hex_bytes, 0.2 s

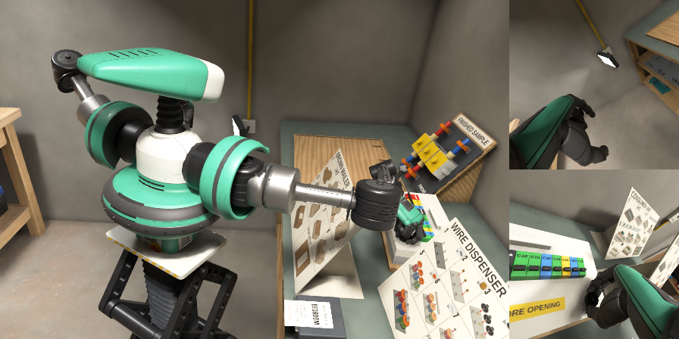R 479 729 898, 1 100 0, 70 0 -71, 18, tips 12 29 124, 24 62 125, 5 63 125, -11 43 56, -22 42 51. L -235 576 1333, 1 100 0, 2 0 -100, 38, tips 15 -10 124, 16 -83 126, 7 -44 74, -10 -41 66, -21 -39 59. Base. Camera 826, 1 49 87, 100 -3 0

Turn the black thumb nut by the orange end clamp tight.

8038037FE7F47FCBA8F6280A7D481280281180780081A8098008008008008008008008008008008008009AE800800800800800800800800800800800800800800800800800800
